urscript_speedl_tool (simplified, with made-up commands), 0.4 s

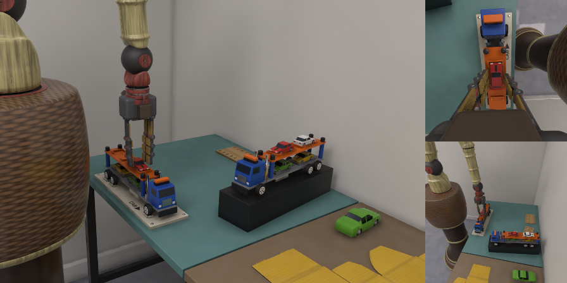R -189 447 1122, 0 100 0, -81 0 -58, 39. Base. Camera 573, 1 33 94, 100 -4 0

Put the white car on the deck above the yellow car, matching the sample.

speedl(in_tool([0.019, -0.063, -0.087, 0.01, 0.00, -0.17]), a=5)
rq_move(180)
set_base([0.000, 0.000, 0.000])
